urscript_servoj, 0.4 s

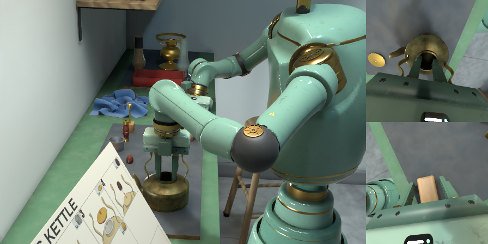R joints 38 49 -51 129 -142 79 -35, 387 -107 40, 16 54 -82, 96 -28 0, 62. L joints 71 59 -68 118 -142 116 -76, 431 273 86, -1 0 -100, -100 5 1, 28. Torso joints 282. Base. Camera 360 1313 681, 3 -92 -39, -100 -5 4
servoj([0.6609, 0.8602, -0.8933, 2.2495, -2.4831, 1.3784, -0.6033]) # right
rq_move(112) # right
servoj([1.2342, 1.0292, -1.1825, 2.0613, -2.4866, 2.0187, -1.3220]) # left
rq_move(190) # left
set_torso([0.282])
set_base([0.000, 0.000, 0.0000])

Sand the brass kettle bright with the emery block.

servoj([0.6586, 0.8610, -0.8935, 2.2510, -2.4845, 1.3775, -0.6019]) # right
rq_move(205) # right
servoj([1.2378, 1.0282, -1.1857, 2.0629, -2.4852, 2.0197, -1.3320]) # left
rq_move(165) # left
